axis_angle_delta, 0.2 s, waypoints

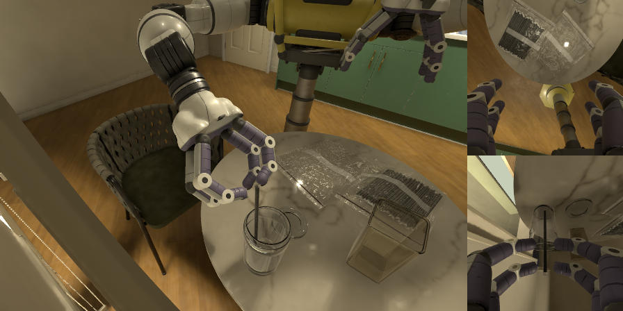R 1036 -81 183, 38 66 -65, -87 50 0, 36, tips 29 -31 210, 29 30 210, -29 31 210, -29 -31 211. L 531 211 332, 0 0 -100, 0 -100 0, 202, tips 29 117 235, 29 -117 235, -29 -117 235, -29 117 235. Camera 1365 -20 573, -73 -22 -65, -30 95 3

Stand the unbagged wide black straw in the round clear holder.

right position: -1.5 -2.8 1.2; rotation: 0.48 0.44 0.76 0.3; gripper: 4.5; thumb: 0.0 -0.6 0.0; index: 0.0 0.6 0.0; middle: 0.0 0.6 0.0; ring: 0.0 -0.6 0.0
left position: 0.0 0.0 0.0; rotation: 0.96 -0.11 -0.26 0.1
